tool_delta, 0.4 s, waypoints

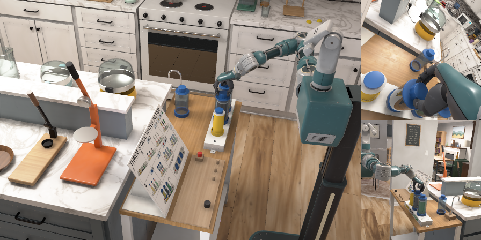R 233 1113 1700, 0 100 0, -91 -1 42, 33, tips 11 23 124, 24 70 125, 7 72 125, -10 43 56, -22 42 50. Base. Camera 2185, 1 60 80, 100 -2 0

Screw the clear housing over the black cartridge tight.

R500500500500500503485t516544479i496476492m498477490r500500500l500500500 B500500500
